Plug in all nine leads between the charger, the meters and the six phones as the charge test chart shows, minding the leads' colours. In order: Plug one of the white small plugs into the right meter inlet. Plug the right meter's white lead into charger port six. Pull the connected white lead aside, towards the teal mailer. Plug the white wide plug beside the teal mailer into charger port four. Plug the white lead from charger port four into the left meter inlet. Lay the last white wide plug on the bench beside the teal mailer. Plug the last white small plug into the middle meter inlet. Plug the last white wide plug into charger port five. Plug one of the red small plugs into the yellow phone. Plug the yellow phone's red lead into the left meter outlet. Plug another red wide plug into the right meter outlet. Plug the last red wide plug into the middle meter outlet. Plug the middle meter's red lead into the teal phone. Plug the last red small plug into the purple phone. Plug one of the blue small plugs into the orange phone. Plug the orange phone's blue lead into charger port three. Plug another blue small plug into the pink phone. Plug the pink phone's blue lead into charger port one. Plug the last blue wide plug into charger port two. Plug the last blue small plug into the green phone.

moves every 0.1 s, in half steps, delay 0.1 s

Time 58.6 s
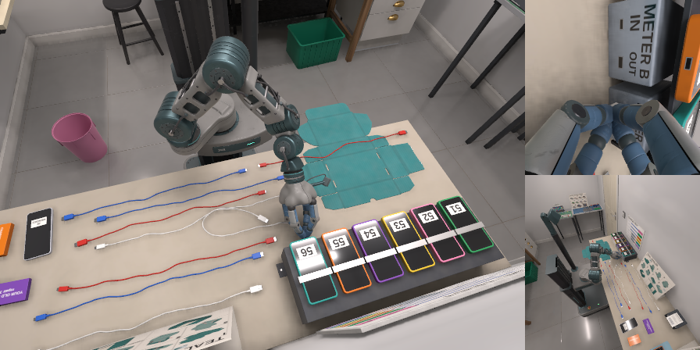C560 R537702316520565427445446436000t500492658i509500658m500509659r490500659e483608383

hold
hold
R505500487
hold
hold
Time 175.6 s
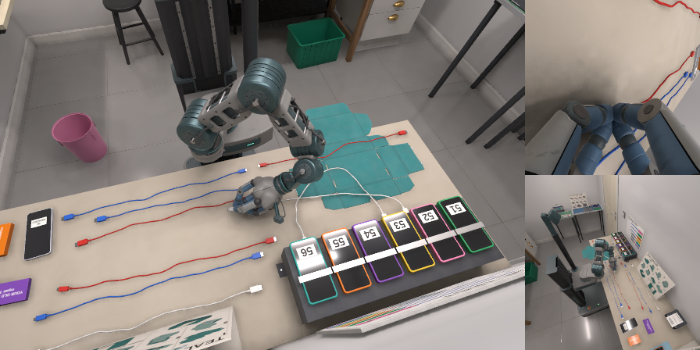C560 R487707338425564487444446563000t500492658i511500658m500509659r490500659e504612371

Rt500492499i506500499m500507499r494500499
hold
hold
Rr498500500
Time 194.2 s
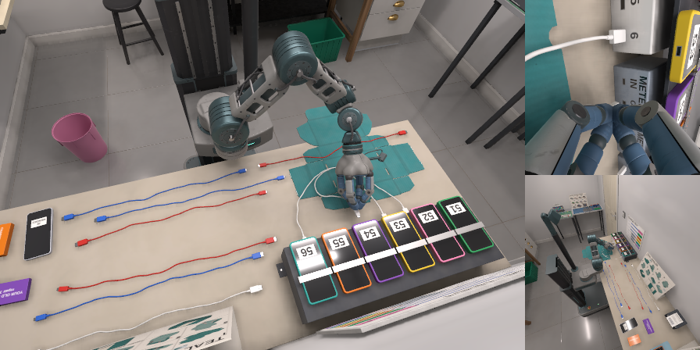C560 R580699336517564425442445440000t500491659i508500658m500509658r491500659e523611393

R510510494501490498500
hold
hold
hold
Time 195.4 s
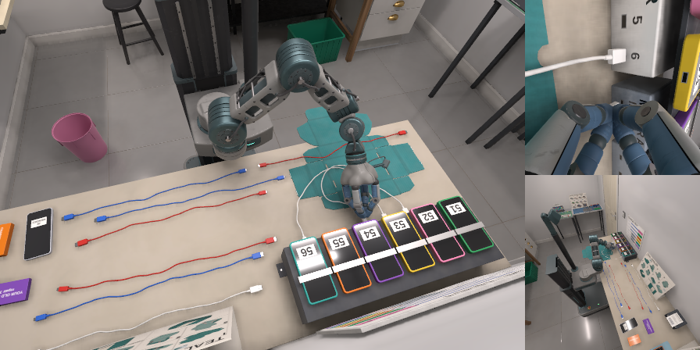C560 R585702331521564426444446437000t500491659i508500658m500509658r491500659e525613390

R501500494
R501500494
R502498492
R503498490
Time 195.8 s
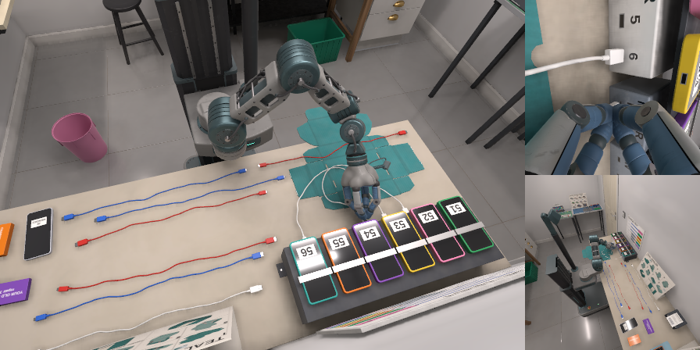C560 R585702330521564426444446437000t500491659i508500658m500509658r491500659e525613389

R501500489
R502500487
hold
hold
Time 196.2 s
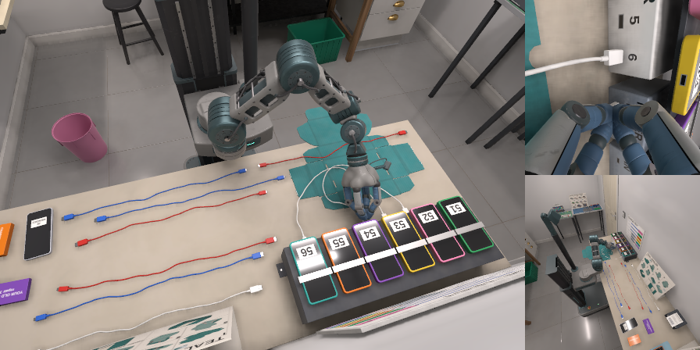C560 R585702330521565427444446437000t500491659i508500658m500509658r491500659e525613389

R503500486498500499500
R504500484
R504500484
R505500482
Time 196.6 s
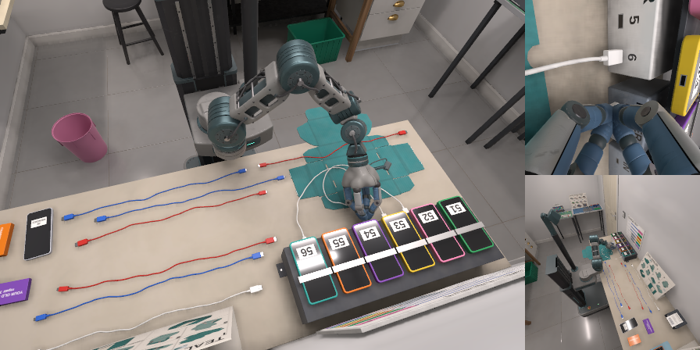C560 R586702330520565427445446437000t500491659i508500658m500509658r491500659e525613388

hold
hold
hold
hold
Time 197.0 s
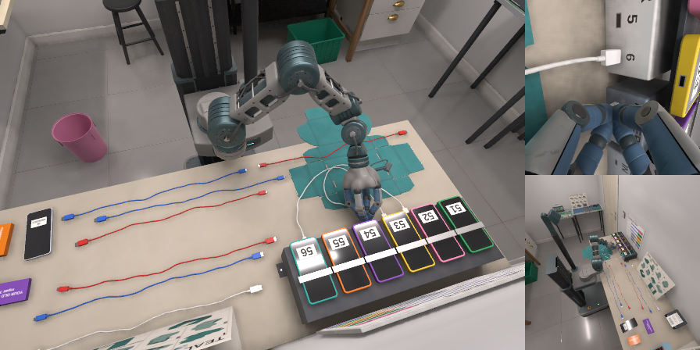C560 R586702329520565427445446437000t500491659i508500658m500509658r491500659e525614388

R501500494
R502500496i458500463m500458464r542500463
R501500498t500523483i468500474m500468475r532500474
R500500500t500504494i491500491m500491491r509500491
Rt500491498i509500498m500508498r491500498
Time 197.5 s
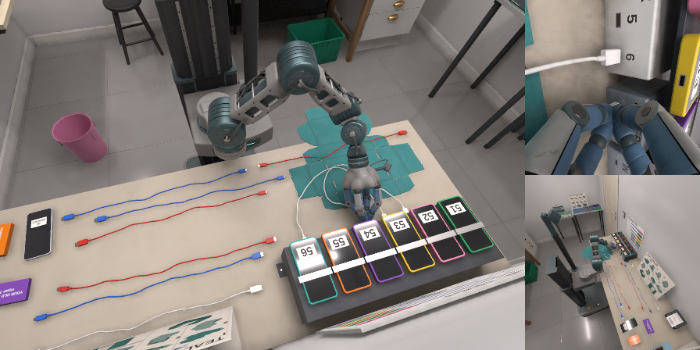C560 R586702329520564426444446437000t500491658i509500658m500510658r491500658e525614388

R501498503t500490500i510500500m500510500r489500500
R499492506i509500501m500508501
R497486510
R492478516500498500500r498500500
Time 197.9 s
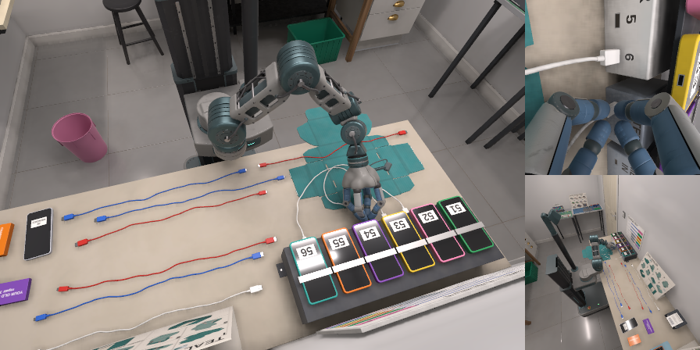C560 R586701329521564426444446437018t500481658i518500657m500518657r482500657e525613389

R483468520500496500500
R463454520500488500500
R442446518500480500500
R421442514500474500500
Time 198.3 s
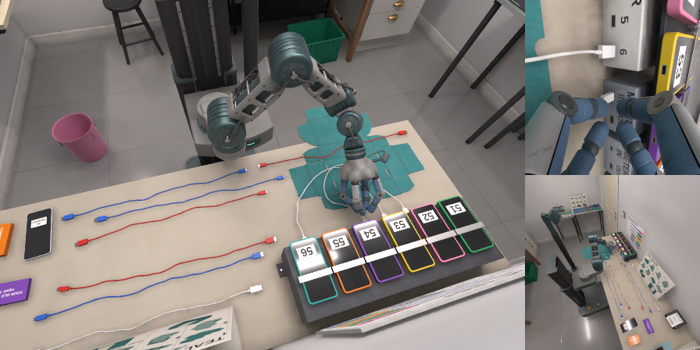C560 R581693334526564427448446434020t500481658i520500658m500519658r481500657e512605389

R409446512502468501500
R397458504501466503500
R389474493499466502500
R388484482502466501500
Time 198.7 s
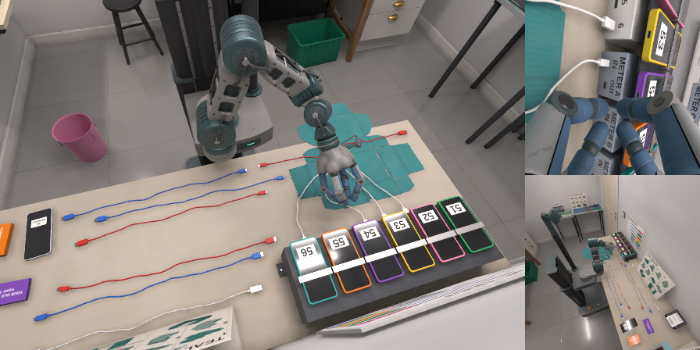C560 R561683336541564435465445424020t500481658i520500658m500520658r481500657e480595384

R389488475502466501500
R389490466502468501500
R392494461502468501500
R395494456502470501500
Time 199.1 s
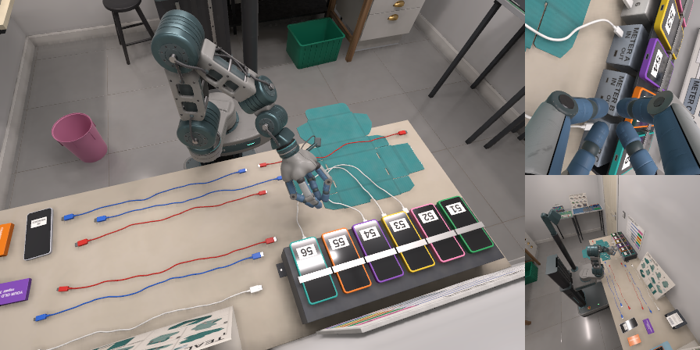C560 R539681331555564447484446418020t500481658i520500658m500520658r481500657e449594385

R398494449500470500500e432500533
R403496440501470498500e457504505
R400498432501470498500
R405500423501470498500
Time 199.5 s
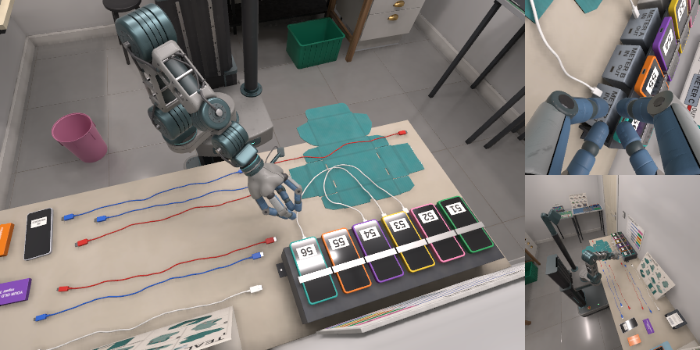C560 R519681320564565459501446416020t500481658i520500658m500520658r480500657e438595388

R418506418501470498500
R422510411501472498500
R426512407501474498500
R441518403500476500500
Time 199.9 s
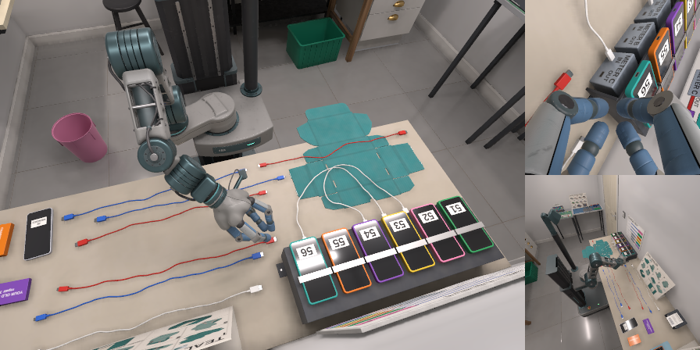C560 R502681304572564474518446418020t500481658i520500658m500520658r480500657e434602370

R455524399500478500500
R469536401498482499500
R482544408498486499500
R492542427500492500500
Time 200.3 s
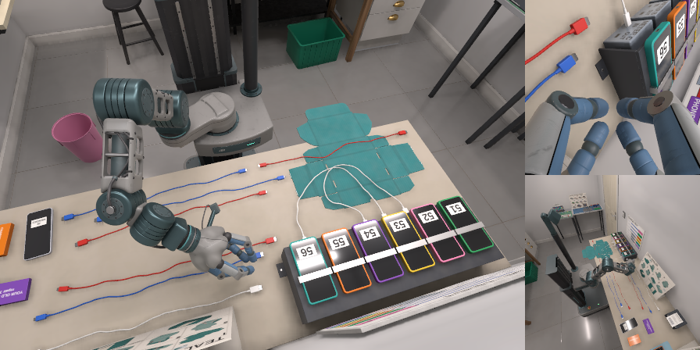C560 R493687284575564485531446422020t500481658i520500658m500520658r480500657e431616347

R498532447500496500500
R501518471
R501506489498500499500
hold
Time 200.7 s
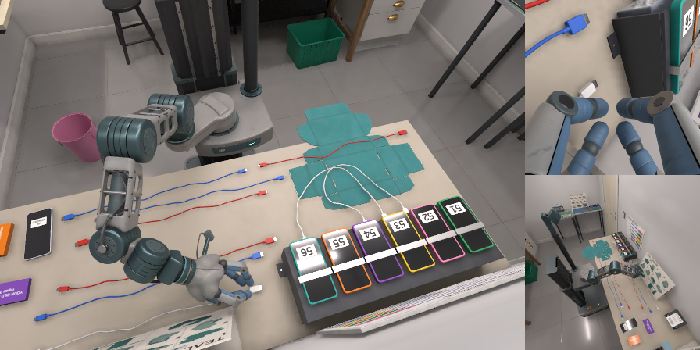C560 R493693274576564488534446423020t500481658i520500658m500520658r480500657e432623339

hold
hold
R502522501500492500500t500503498i496500498m500496498r504500498
R504544502500484500500t500510495i485500493m500485493r514500493
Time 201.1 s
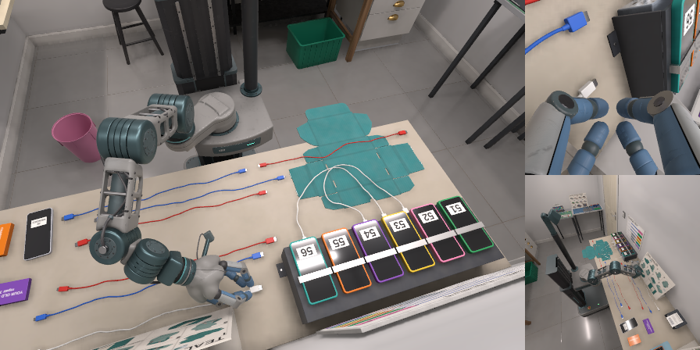C560 R493693274576564488534446423020t500481658i520500658m500520658r481500657e432624338

R506556501500482500500t500504498i494500497m500494497r505500497
R508550502500486500500t500509496i485500492m500485492r514500493
R506536501t500514492i478500485m500477485r522500486
R503524499t500516490i475500483m500475483r524500484
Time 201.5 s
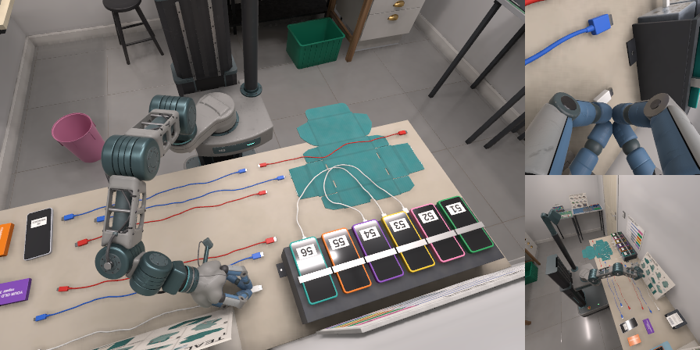C560 R494704275577564497542446427003t500488654i510500653m500511654r489500653e433632332

R502512501t500495504i507500504m500506504r493500505
R502506501t500494503i505500503m500505502r494500503
R503502499t500495502m500504502
R504500500t500497501i504500502m500504502r496500502e499506502
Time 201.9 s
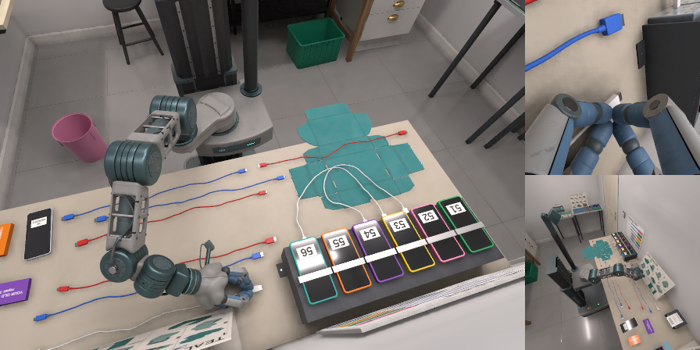C560 R494706275577564497542446427010t500485656i513500655m500514655r486500655e433633331

Rt500499501r497500502
Rr498500502
Ri501500501m500501501
Rt500504500i496500500m500496500r504500500
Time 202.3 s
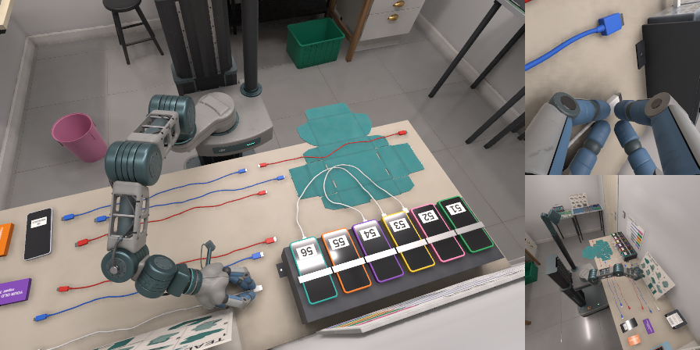C560 R495706275577564497542446427014t500483657i516500657m500517657r483500658e433634332

Ri496500500r505500500
Rt500504500i496500500m500495500r505500500
Rt500504500i496500500m500495500r505500500
Rt500504500i496500500m500495500r505500500
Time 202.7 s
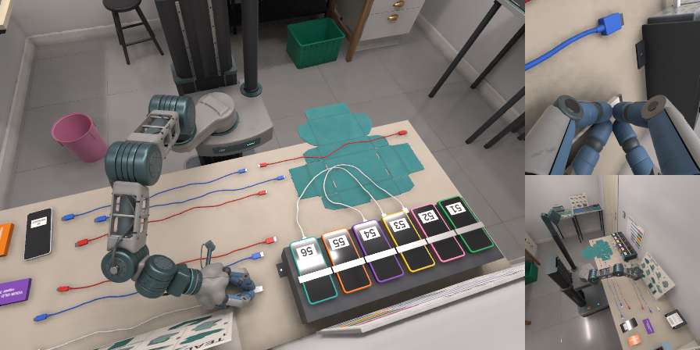C560 R495706275577564497542446427006t500488657i513500657m500512658r488500658e433634332

Rt500505500i495500500m500494500r506500500
Rt500506500i494500500m500494499r506500499
Rt500503499i497500499m500496498r504500498
Rt500514492i480500489m500479488r522500488
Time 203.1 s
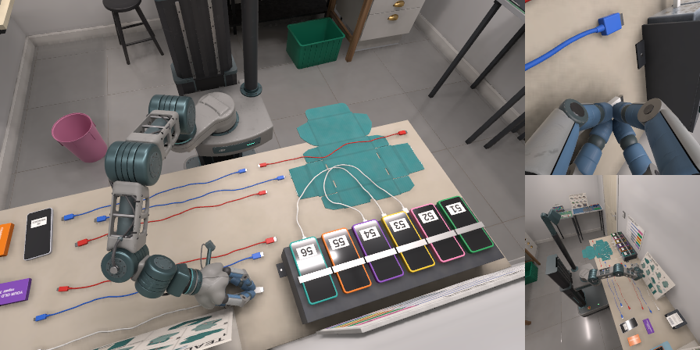C560 R495706275577564497542446427003t500489659i512500659m500511659r489500660e433634332

Rt500525483i465500474m500464474r537500473
Rt500531478i456500463m500455463r545500462
Rt500530478
Rt500525483i464500471m500463471r538500470
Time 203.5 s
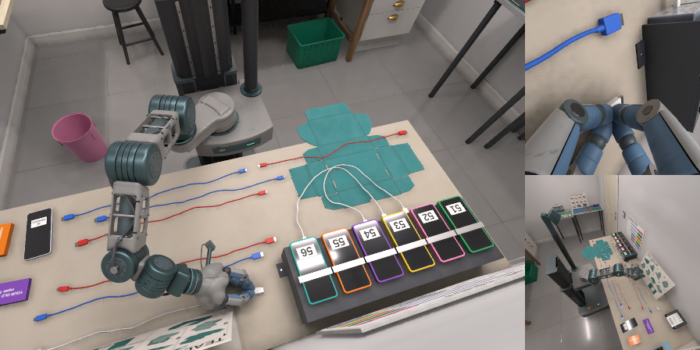C560 R495706275577564497542446427000t500491657i509500658m500509658r491500659e433634332

Rt500522486i468500476m500467476r534500475
Rt500523485i467500475m500466474r535500474
Ri466500475m500465474r536500474
hold
hold
Rr536500473
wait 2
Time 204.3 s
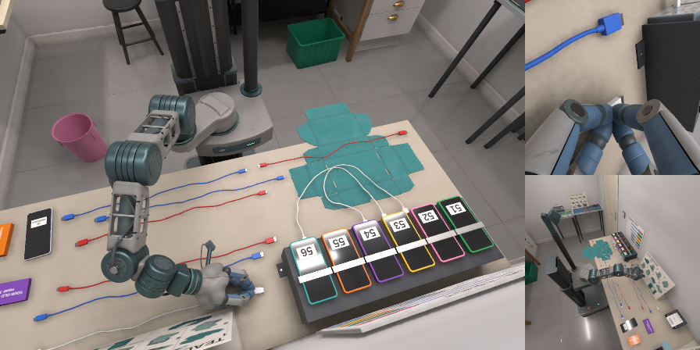C560 R495706275577564497542446427000t500491658i509500658m500509658r491500659e433634332

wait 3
R505500512500496500500
R511500523500492500500
R512500529500490500500i465500474
R512500529500488500500t500524484i465500473m500464472r537500472
R513500527500486500500t500525484i464500473m500463472r538500471
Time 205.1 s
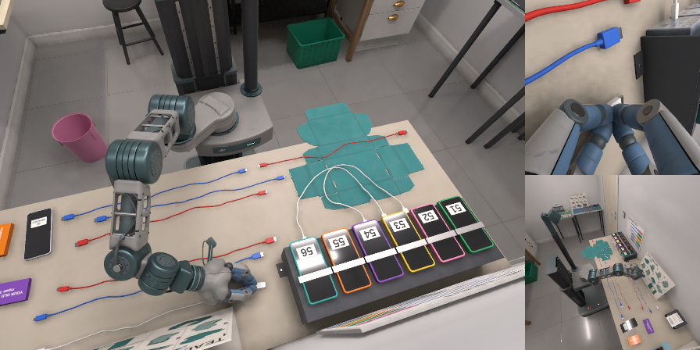C560 R497706279577564501546446430000t500491658i509500658m500509658r491500659e433632333

R513500527500486500500t500525483i463500472m500463471r538500470
R514500525500484500500t500526483i463500471m500462470r539500469
R512500522500484500500
R507502513502490501500
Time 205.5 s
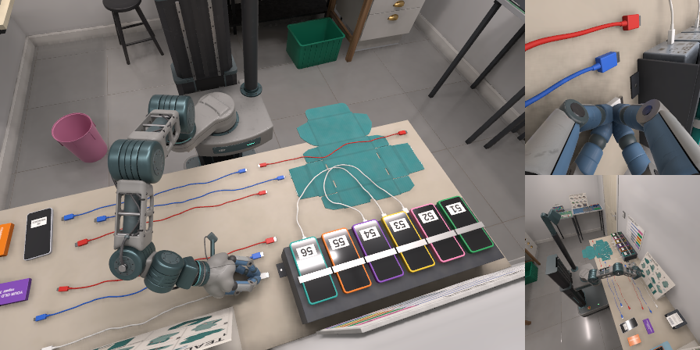C560 R499706285576564509554445436000t500491658i509500658m500509658r491500659e435633332

Rt500526482i462500470m500461469
Rr540500468
Rt500527482i461500469m500460468r541500467
Rt500528480i459500466m500459465r542500464
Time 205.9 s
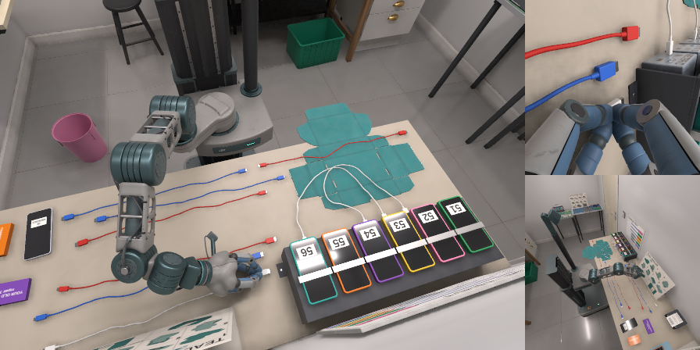C560 R500706286576564512556446437000t500491658i509500658m500509658r491500659e436633331

R500500500t500529479i458500464m500457463r544500462
R502498501
R497484501
R492464503500498500500
R486444511498496499500
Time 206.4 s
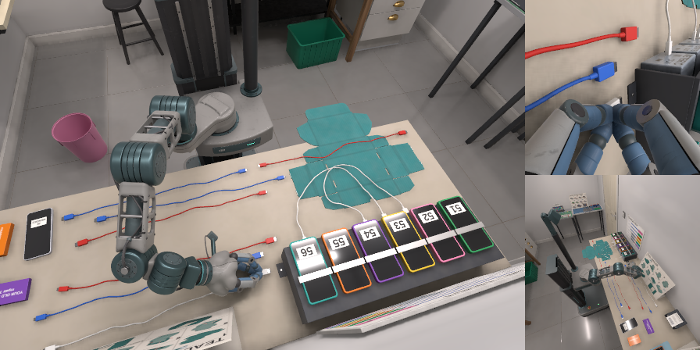C560 R500704286576564512556446437000t500492658i509500658m500509658r491500659e435632332

R486434524500494500500
R486434542500492500500
R493442555500488500500
R501452565500486500500
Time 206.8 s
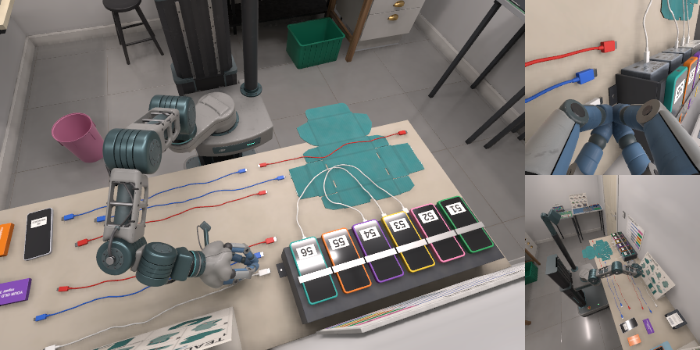C560 R497691293575565515558446440000t500492658i509500658m500509658r491500659e433623338

R509462572501486498500
R515474577501486498500t500524483i464500472m500463471r538500470
R519486577502486501500t500519488i472500480m500471479r530500479e503476542
R526496578502486501500t500513492i480500487m500479486r521500486
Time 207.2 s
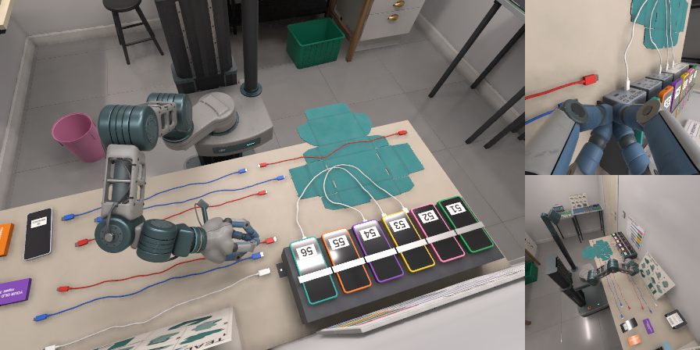C560 R499684308574564522564445446000t500491657i509500658m500509658r491500659e434615347

R531500576500486500500t500507496i489500494m500489493r512500493
R536504574500486500500t500503498i495500497m500494496r506500496
R540506572500486500500t500503498i495500497m500494496
R542508568500486500500
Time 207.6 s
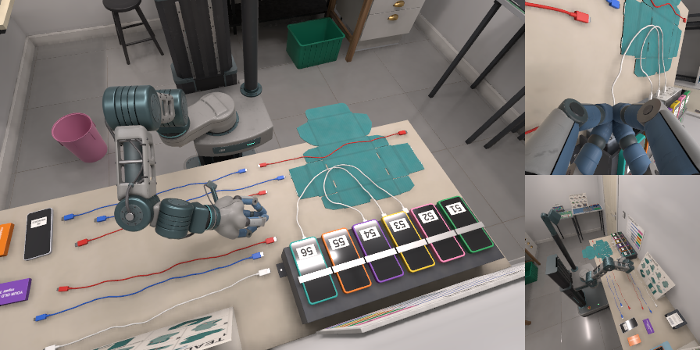C560 R506685324571564529569446452002t500490658i511500659m500510658r489500659e437611355

R544508567500488500500
R547510566502490501500m500494497
R550514566502492501500t500503498
R550522561500496500500i495500497
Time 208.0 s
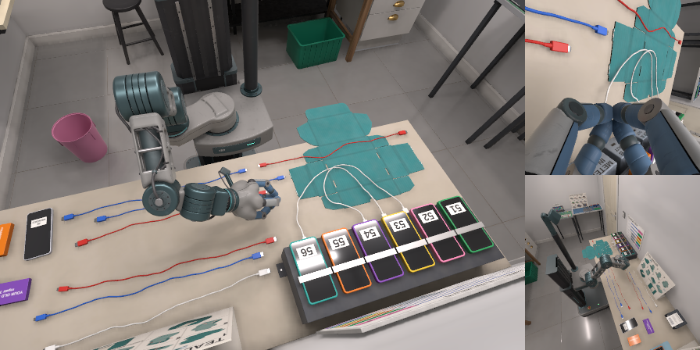C560 R515687338568564535573446458002t500489658i511500658m500511658r489500659e442608360

R547536553500500500500
R539542542500504500500r507500497
R529542531500506500500
R517530520r506500496
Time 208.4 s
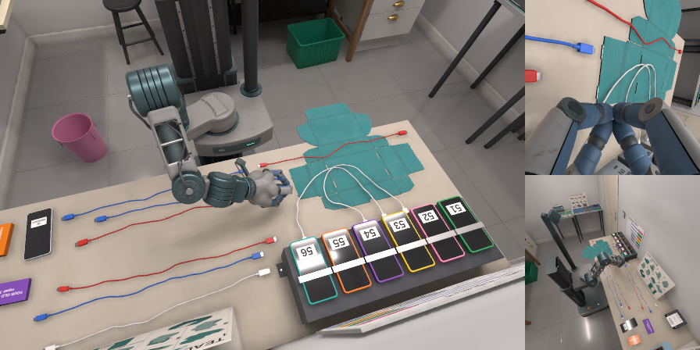C560 R525694349568564535572446457003t500489657i511500658m500511658r489500659e448608362

R507516508
R502504501
R500500500
hold
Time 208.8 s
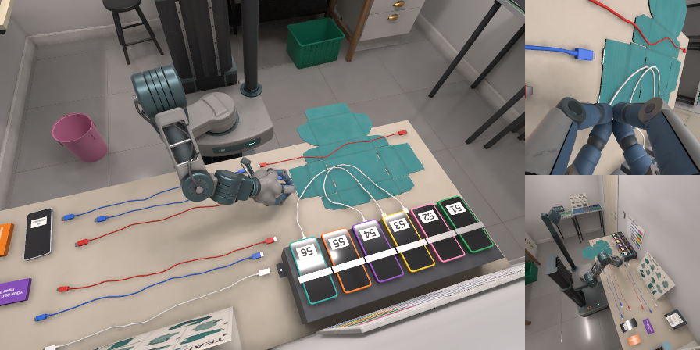C560 R526697351569564534572446456002t500489657i511500658m500511658r489500658e448609362

R497498496t500503498i495500497m500495497r506500497
R487486487500502500500t500499499i499500498m500499498r502500498
R474472471500504500500t500492500i506500499m500507499r494500499
R458460454500504500500t500488500i511500500m500512500r489500500
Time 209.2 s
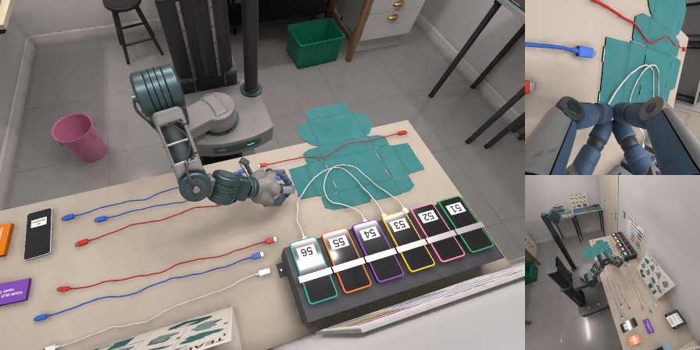C560 R523694348569564533571446455006t500487657i513500657m500512657r487500658e446608362

R448454443500506500500m500511500r489500500
R444456434500506500500t500495500m500507500r493500500
R445464427500508500500t500499500i502500500m500502500r498500500
R448478417500508500500t500501500e471520469
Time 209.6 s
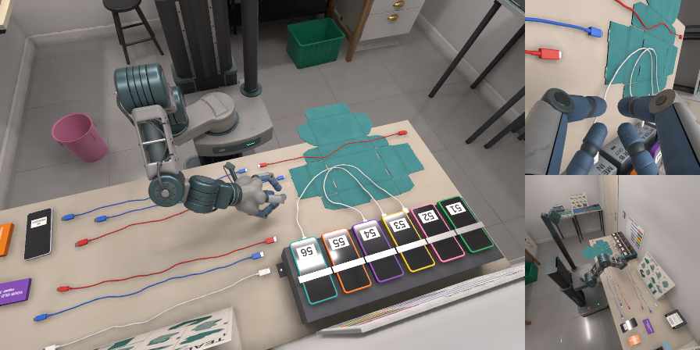C560 R512685334571564529569446452026t500477657i522500658m500522657r478500658e439607361

R449488414500510500500t500502500i499500500m500499500r501500500
R454496409501512498500r501500500
R462502407501512498500i498500500m500498500r501500500
R468504403500514500500r501500500
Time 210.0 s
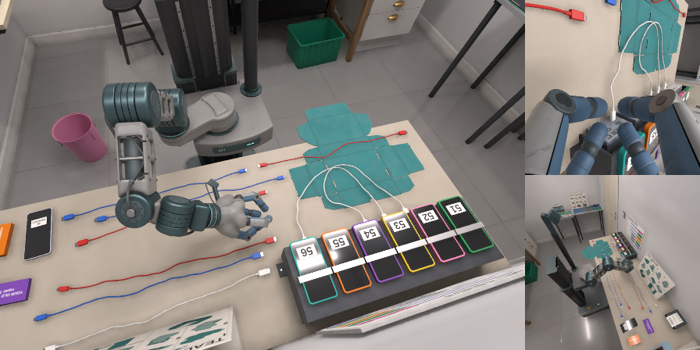C560 R502684315573564524565446447023t500479657i521500658m500521657r479500658e435613351

R473504403500514500500r501500500
R480506402500514500500t500501500r501500500
R488510400500514500500i499500500m500499500r501500500
R498522407500510500500r501500500
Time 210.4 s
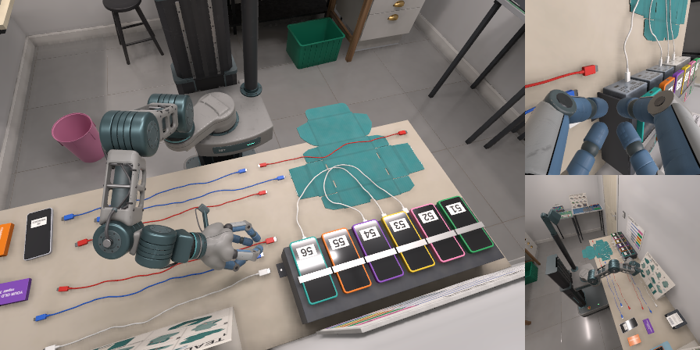C560 R498685294575564517560446440021t500480657i520500658m500520658r480500658e434622338

R508536419498508499500
R512540437498506499500
R511532456
R507518477
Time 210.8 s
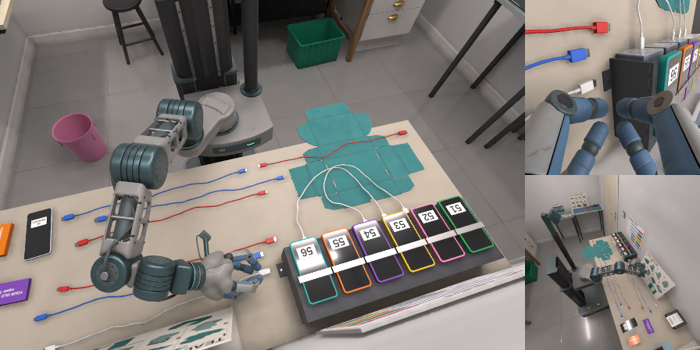C560 R499692281575564514557446438020t500480657i519500658m500520657r480500658e438634327

R504508493500502500500
hold
R498498499
hold
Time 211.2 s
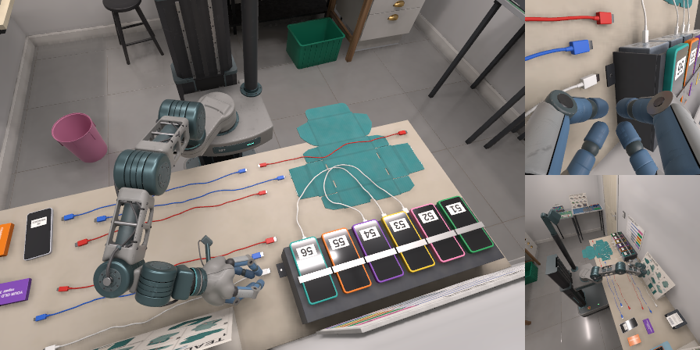C560 R499693280576564513557446438020t500480657i519500658m500520657r480500658e438635326

hold
R502514510500496500500t500502499i496500498m500496498r504500498
R503530520500492500500t500510495i483500491m500483491r517500491
R505542525500490500500t500503498i494500497m500494497r506500497
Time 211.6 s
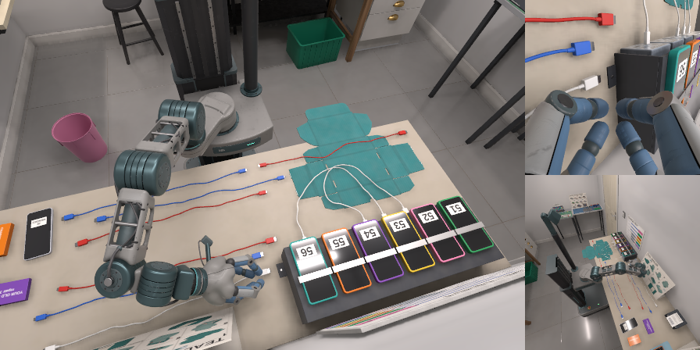C560 R500696282575564515559446440013t500483656i515500655m500515655r485500655e438635326

R503544524500490500500t500510495i483500491m500483491r517500491e495522502
R504538518500492500500t500511494i482500489m500482489r518500489e497520501
R504530511t500518488i472500479m500472479r528500479
R506522505t500495504i507500504m500506504r493500504
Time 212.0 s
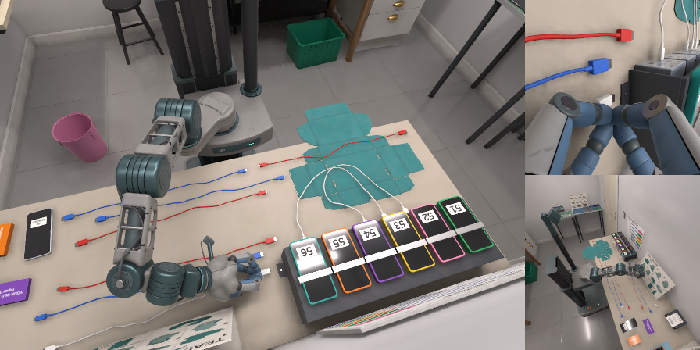C560 R501704286574564519562446443002t500489653i509500653m500510653r491500652e438639326

R504516502t500493504i506500503m500505503r494500503
R500508500t500494503
R500504500t500499500i501500500m500500499r499500500
Rt500509495i487500493m500487492r513500493
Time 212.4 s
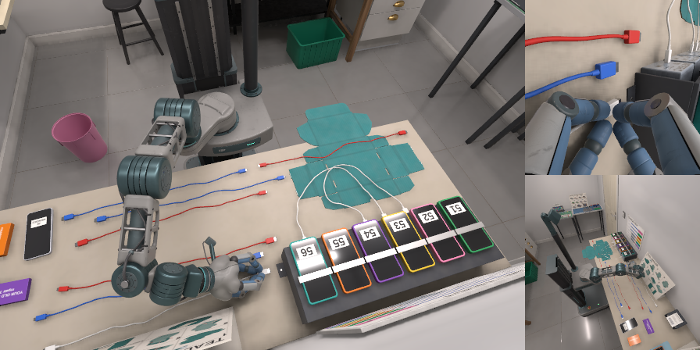C560 R501706286574564519562446443012t500483656i514500655m500514656r486500655e438639326

Rt500517491i476500485m500476485r524500485
Rt500500502i502500503m500502503r498500503
Rt500497504i504500504
Ri503500504r497500504
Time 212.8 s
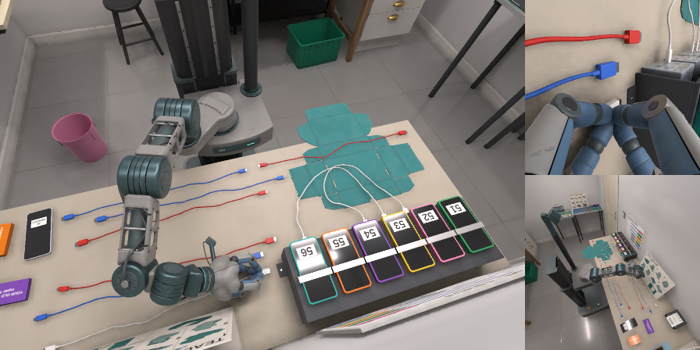C560 R501706286574564519562446443008t500486656i512500656m500513656r488500656e438639326

Rt500502501i499500501m500499501r501500501
Rt500504501i497500501m500497501r503500501
Rt500505500i496500500m500496500r504500500
Rt500506500i495500500m500495500r504500500
Rt500507499i494500499m500494499r506500499
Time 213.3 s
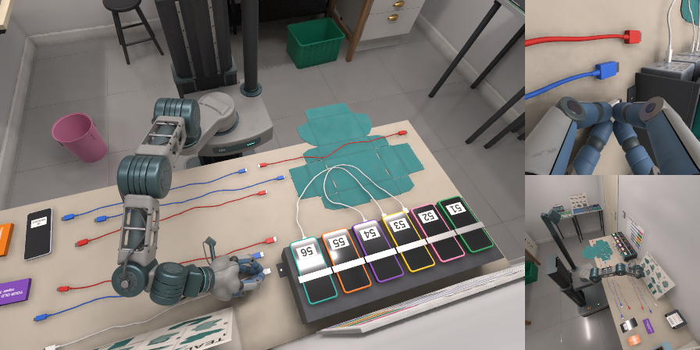C560 R501706286574564519562446443006t500488659i512500658m500513658r488500658e438639326

Rm500493499
Rt500507496i492500496m500492496r507500496
Rt500512494i484500491m500485492r515500492
Rt500522486i468500479m500469479r530500480
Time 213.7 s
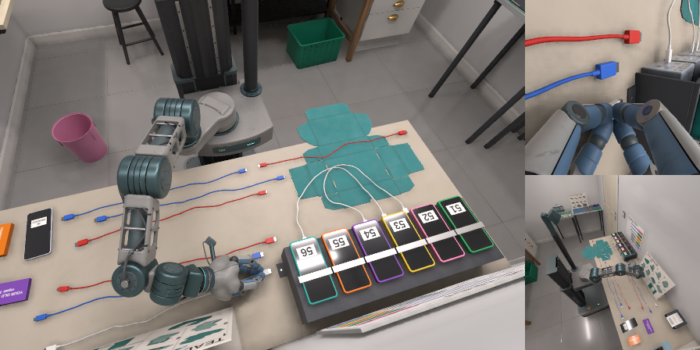C560 R501706286574564519562446443002t500490659i511500659m500511659r490500658e438639326

Rt500531478i457500464m500458465r542500466
Rt500531477i456500463m500457464r542500464
Rm500458464
hold
hold
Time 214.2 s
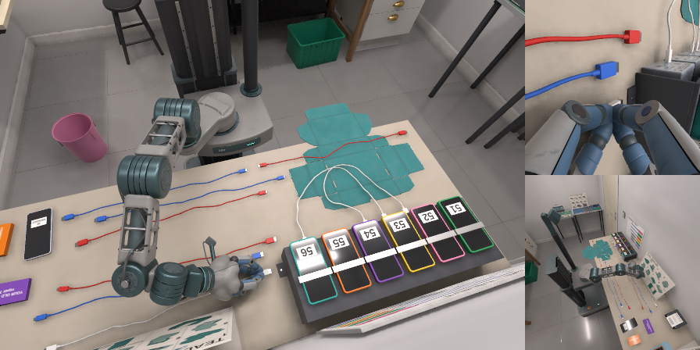C560 R501706286574564519562446443000t500491659i509500658m500509658r491500658e438639326

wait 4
R500498500
R500492500
R500486500
R497480496
R495474493
